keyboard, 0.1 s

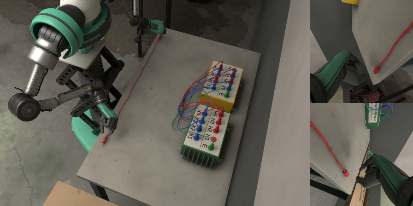R -215 1143 635, -27 64 -72, 93 -1 -37, 9, tips 15 29 124, 15 64 126, 6 43 74, -10 40 66, -21 39 60. L 52 1144 1351, 25 69 68, -94 1 34, 10, tips 15 -29 124, 15 -65 125, 6 -43 74, -10 -40 66, -21 -40 59. Base. Camera 1209, 1 82 58, 100 -1 0

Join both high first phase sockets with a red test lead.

R> a2 f8 w1 k1 x1 L> f8 w1 i1
